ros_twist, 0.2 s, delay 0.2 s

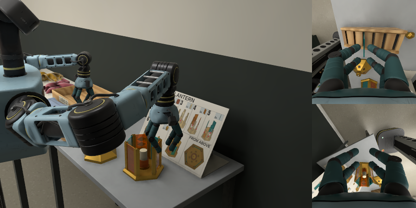R 427 -291 271, 0 0 -100, -98 18 0, 22, tips 18 -19 131, 19 20 131, -19 19 131, -19 -19 131. L 335 418 180, -10 -3 -99, 96 25 -10, 14, tips 18 15 130, 19 -15 131, -19 -15 131, -19 15 131. Base. Camera 61 -1004 704, 40 84 -35, 90 -43 1

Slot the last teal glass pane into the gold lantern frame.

right_twist: {linear: {x: 0.000, y: 0.000, z: 0.000}, angular: {x: 0.00, y: 0.00, z: 0.00}}
right_gripper: {position: 0.022}
right_thumb: {thumb_x: 0.000, thumb_y: 0.000, thumb_z: 0.000}
right_index: {index_x: 0.000, index_y: 0.000, index_z: 0.000}
right_middle: {middle_x: 0.000, middle_y: 0.000, middle_z: 0.000}
right_ring: {ring_x: 0.000, ring_y: 0.000, ring_z: 0.000}
left_twist: {linear: {x: 0.000, y: 0.000, z: 0.000}, angular: {x: 0.00, y: 0.00, z: 0.00}}
left_gripper: {position: 0.014}
left_thumb: {thumb_x: 0.000, thumb_y: 0.000, thumb_z: 0.000}
left_index: {index_x: 0.000, index_y: 0.000, index_z: 0.000}
left_middle: {middle_x: 0.000, middle_y: 0.000, middle_z: 0.000}
left_ring: {ring_x: 0.000, ring_y: 0.000, ring_z: 0.000}
cmd_vel: {linear: {x: 0.000, y: 0.000}, angular: {z: 0.00}}
